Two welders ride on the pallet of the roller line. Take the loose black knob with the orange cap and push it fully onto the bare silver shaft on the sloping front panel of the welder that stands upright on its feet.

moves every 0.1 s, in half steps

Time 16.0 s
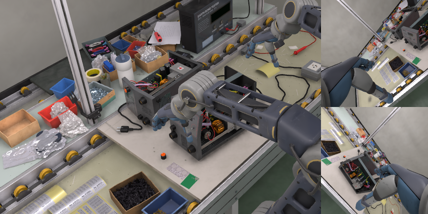C538 R561691541500600500427500569081t513490603i518589604m503590605r489590602e607645448 L490692467500600500573500431081t513510603i518411604m503411605r489410602e565648390

R501498499t500501500i500499500m500499500r500499500 L501498499t500499500i500501500m500501500r500501500
R503504503499500501500t500512501i500488501m500488500r500488500 L500504503t500489501i500512501m500512500r500512500
R507514510496500504500t500511501i500486501 L499514511500504500500i500514501
R514532525491502511500t500514501i500487501m500488500r500489500 L496532525500508500500t500486501i500513501m500512500r500512500
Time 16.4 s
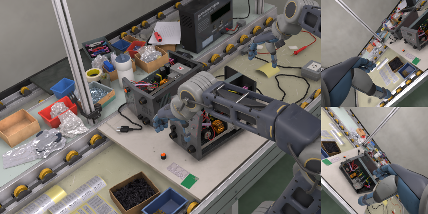C538 R562693543498600497427500569066t513500604i518577605m503579605r490579602e607645450 L490694469500600500571500430066t513501604i518423605m503421605r489420602e564648391

R521552541487502515500t500512500i500489500m500488500r500489500 L492550542500510500500t500488500i500511500m500512500r500512500
R526568552481502520500t500512500i500489500m500488500r500488500 L489566556500514500500t500488500i500511500m500512500r500512500
R530578559478502523500t500512500i500490500m500488500r500489500 L487576566500516500500t500489500i500509500m500511500r500511500
R533580562478504523500t500511500i500488500m500488500r500488500 L485578570501516501500t500488499i500505499m500503499r500506500
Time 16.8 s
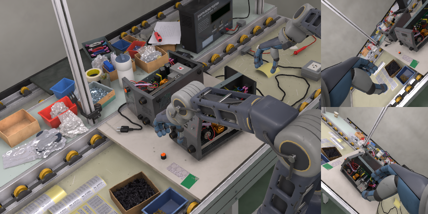C538 R567709554482597482429500570040t513513605i518565606m503566605r490567602e596643465 L487709482500600499564499423041t513488605i518435606m503434605r490434602e555644399

R532580565479504525500t500510500i500487500m500488500r500488500e382518643 L486578567501516501500t500497500i500503500m500504500r500504500
R534582567479504525500t500510500i500493500m500489500r500488500 L487578566500516500500t500493499i500507499m500504499
R535586568478504526500t500508500i500494500m500494500r500494500 L488580567500516500500t502480494i500514497m500509498r500501500
R532586565476502527500t500504500m500496500r500496500 L487580569503518500500t500501500i500499500m500501500
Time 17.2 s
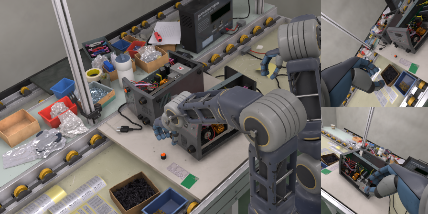C538 R573727568464588467431499572018t513524605i518555606m503554606r490555602e576651498 L484727497500600499554499416019t513474602i518445604m503440604r490436602e541642414

R534586564478504526500t500503499i500496499m500498499 L485580570503518500500t500506501
R534586564478504526500t501514495i500491497m500494498 L485582570500516500500
R532586565478504526500t500501500i500500499m500499500 L487582572500518500500
R532588565476504524500i500502501 L485582570501518501500
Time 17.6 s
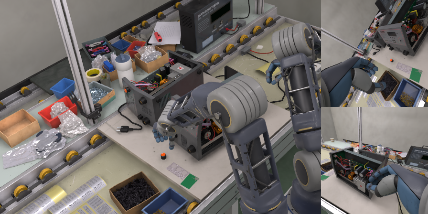C538 R580745583448572454433498574007t513531603i518549604m503551605r490553602e580671527 L481745513500600500542500409035t513484604i518437605m503437605r490436602e526646434

R531588564476504524500e549620596 L485582570501518501500
R523584561476502524500i500502501e557618578 L487580572500518500500
R509578554479502525500m500501500e564604555 L487580572501518499500
R488566546482504522500 L485580570503516500500
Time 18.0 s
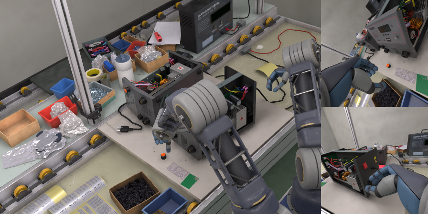C538 R583763595436553445434499575014t512526605i518553606m503552605r490553602e593695544 L477763529500600500530500404035t513484604i518436605m503437605r490436602e507657448

R466556539484504518500 L486580567501516501500
R453544532485502516500 L487578569501518501500
R454534523488502514500 L487580569500518500500
R461526517492502510500 L486576564500516500500
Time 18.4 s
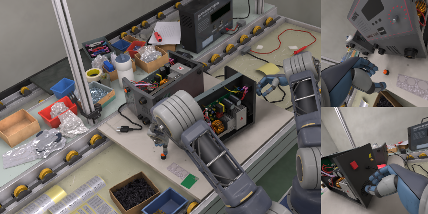C538 R573772602430539441435500576014t512526605i518553606m503553605r490553602e595710549 L474781544500600499517499401035t513484604i518436605m503437605r490436602e494674462

R474516510494502505500 L487568560501514501500
R486508505 L491554546503510500500
L494536529501508499500
L496518517
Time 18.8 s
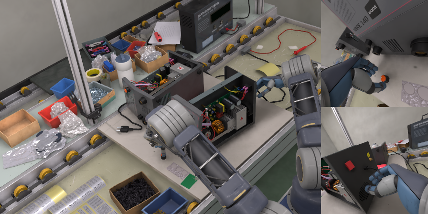C538 R570773603429537440436500577014t512526605i518553606m503553605r490553602e594714550 L472792553500600500510500400035t513484604i518436605m503437605r490436602e488688470

hold
R500498497499500501500
hold
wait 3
R500496497 L502496496
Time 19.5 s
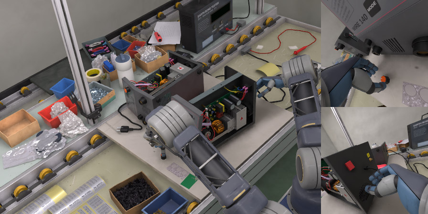C538 R570773603428536440436500577014t512526605i518553606m503553605r490553602e594714550 L472792554500600500510500400035t513484604i518436605m503437605r490436602e488689471

hold
L500496497
R499498496
hold
Lt500499500r500502500
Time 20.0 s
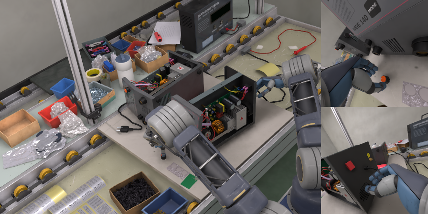C538 R570773603428536440436500577014t512526605i518553606m503553605r490553602e594714550 L472792553500600500510500400035t513484604i518436605m503437605r490436602e488689471

L500504497t500495500i500503500m500501500
L500514497t500498500m500502500r500502500
L499524499t500496500i500502500m500501500
L499528499t500501500m500501500
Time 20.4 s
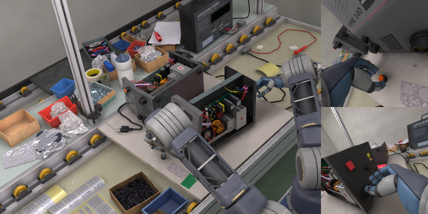C538 R570773603428536440436500577014t512526605i518553606m503553605r490553602e594713550 L472796554500600500510500400030t513481604i518439605m503438605r490438602e487691471

L497526497
L497518497
hold
L501500499
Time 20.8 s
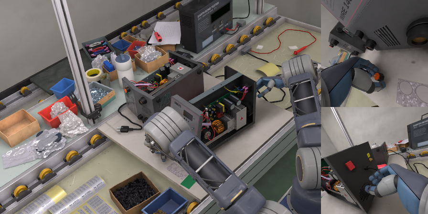C538 R570773603428536440436500577014t512526605i518553606m503553605r490553602e594713550 L472799553500600500510500400031t513482604i518439605m503439605r490438602e485695472

L501498499
Lt500489500i500511500m500511500r500512500
hold
Lt500496500i500504500m500503500r500506500
Rm500499500 Lt500495499i500502499m500500499r500504500
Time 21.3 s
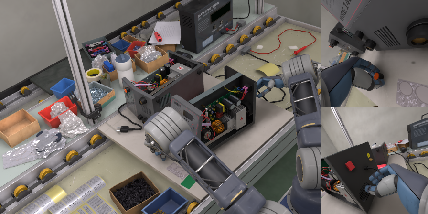C538 R570773603428536440436500577014t512526605i518553606m503553605r490553602e594713550 L472799553500600500510500400018t513476605i518445606m503446605r490448602e485695472

Lt501493497i500503498
Lt501492498i500505499m500502500r500503500
L500494497m500502500
L500484497501500499500t500495499
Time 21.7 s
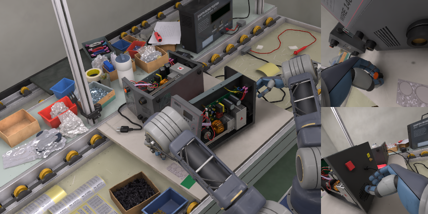C538 R570773603428536440436500577014t512526605i518553606m503552605r490553602e594713550 L472799553500600500510500400016t513474604i518445606m503446605r489450602e485695472

Rm500501500 L500472497503500492500i499506498m500502499
L503460494505498485500r500501500
L506456489508496479500
L512456486510494472500t501493499i500505499
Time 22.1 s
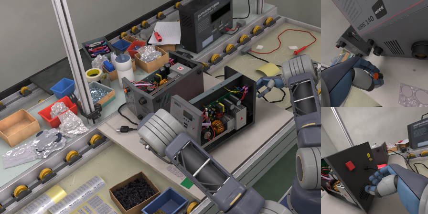C538 R570773603428536440436500577014t512526605i518553606m503553605r490553602e594713550 L473791552513599505512503401016t512475604i517446605m503446605r490451602e482692466

Rm501500500 L512456484511494468500
L516458482512494465500
L518460481513494464500
L518460481514494462500
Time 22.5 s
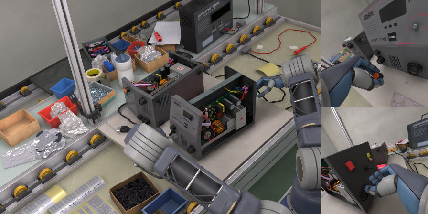C538 R570773603428536440436500577014t512526605i518553606m504553605r490553602e594714550 L477782549537592515518508402016t512474605i518446605m503446605r490451602e472692454

L517462480513494464500
L518462481513494464500
L519464482513494464500
Rm499500500 L518464481513494464500
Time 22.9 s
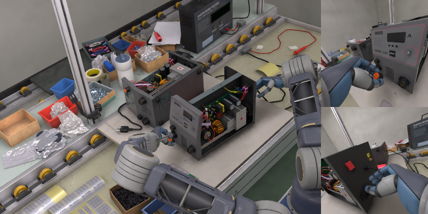C538 R570773603428536440436500577014t512526605i518553606m504553605r490553602e594714550 L482774546559577525526512404016t512474605i518446605m503446605r490451602e464698442

L519462480513494464500
L519462480513494464500
R501498499m500501500 L519464482513494464500e475540455
L519466482514494462500e477546456
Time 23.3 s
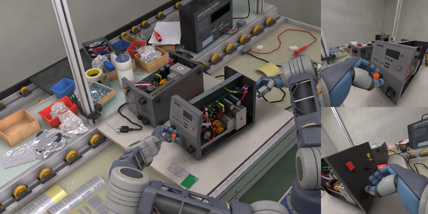C538 R570773603428536440436500577014t512526605i518553606m503552605r490553602e594713550 L486765542576555535533513407016t512474605i518446605m503446605r490451602e458706431

L522470485513494464500e476558459
L527476491512494465500t502493498m500502500e479570468
L528484501511494468500e483578478
L528494510511496474500e488576490
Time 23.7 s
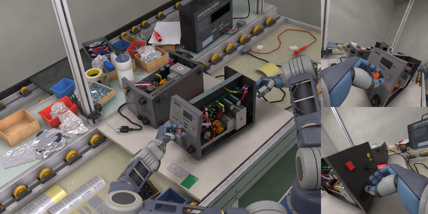C538 R570773603428536440436500577014t512526605i518553606m504553605r490553602e594714550 L492760542585531542541512409016t513474605i518446606m503446605r490451602e453720424

L526502511507498480500
L519504509505498487500
L511502506503498494500
hold
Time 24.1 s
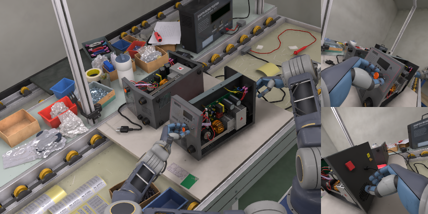C538 R570773603428536440436500577014t512526605i518553606m504553605r490553602e594714550 L495761544587523544543511410016t513474605i518446606m503446605r490451602e452731424

L504498499
hold
hold
Rm499501500 L507500499497504503500
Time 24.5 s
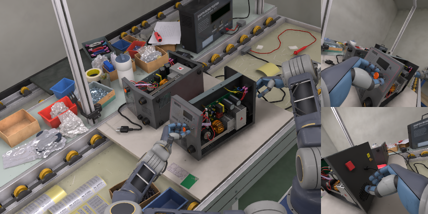C538 R570773603428536440436500577014t512526605i518553606m504553605r490553602e594714550 L496761544587523544543511410016t513474605i518446606m503446605r490451602e452731424

L513500499496508504500
L511500501497508503500
L506500500
L506500500
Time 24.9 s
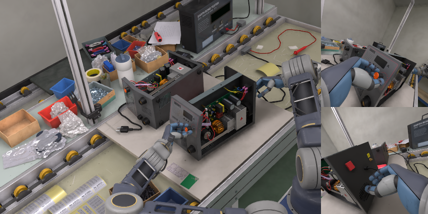C538 R570773603428536440436500577014t512526605i518553606m503553605r490553602e594714550 L498761544588526540538510408016t513474605i518446606m503446605r490451602e453726427

L506498500
Rm500501501 L507498502
hold
L504500499
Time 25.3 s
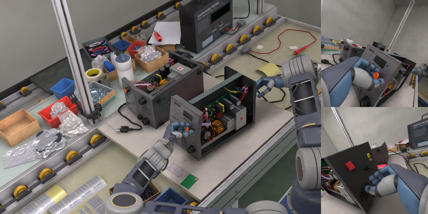C538 R570773603428536440436500577015t512526605i518553606m503553606r490553602e594714550 L498761545588526540538510408016t513474605i518446606m503446605r490451602e453727427

hold
L504498499
Rm501500500 L504498499
L504498496
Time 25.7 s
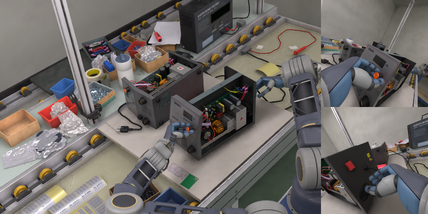C538 R570773603428536440436500577015t512526605i518553606m503553606r490553602e594714550 L499762545588526540538510408015t513474604i518446606m503446605r490451602e453727428

L504498496500498500500
Rm500499499 L506500497501492501500t500494498m500503498
L507500496504488502500
L507500496506484500500
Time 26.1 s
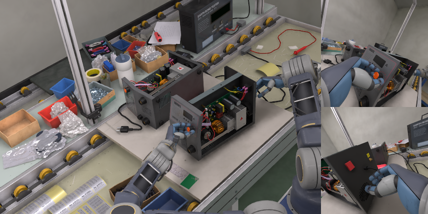C538 R570773603428536440436500577014t512526605i518553606m504552605r490553602e594714550 L500762545585525546544511411015t513474604i518445606m503446604r490451602e452734424

L509500498504482499500
L510500499503484500500
L508500500503488500500
Lt500496499
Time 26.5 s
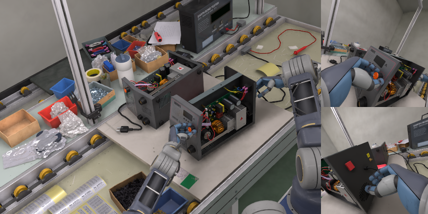C538 R570773603428536440436500577014t512526605i518553606m503552605r490553602e594714550 L501762546580524555554513417015t513474604i518446606m503447604r490451602e454754420

Rm500501500 Lt501495499m501502500
hold
Lt501496499i499504499
R500498497t500505500i500494500m500496501r500494500 Lt500497499i499503499m500501499
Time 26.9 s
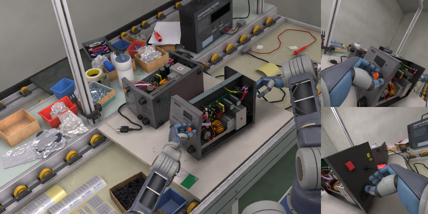C538 R570773603428536440436500577014t512526605i518553606m503553605r490553602e594714550 L501762546580524555554513417016t513475604i518446606m504446605r490451602e455755420

R499498496 Lt500499500i500501500m500501500
R495496494t500505500i500494500m500495500r500494500 Lt500501500i500499500m500499500r500499500
R492496491t500505500i500493500m500494500r500494500 Lt500503500i501497500m500497500r500496500
R491496490t500505500i500494500m500494500r500494500 Lt500505500i500495500m500495500r500494500
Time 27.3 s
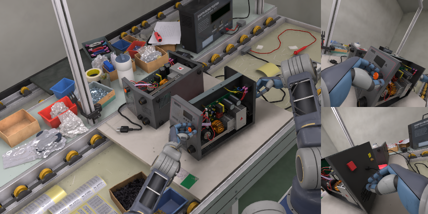C538 R569773602428536440436500577002t513532605i518545606m503547606r489546603e593712550 L501762546580524555553513417020t513476604i518444606m504444605r490449602e455755420

R489496488t500505500i500493499m500494500r500494500 L500498497
R489498488t500506500i500494498m500494499r500494499 L496498496501498499500i500497500r500492500
R491498490t500506499m500494499 L488496492504496499500t500502500r500493500
R492496491i500499500m500499500r500501500 L481494488504494499500
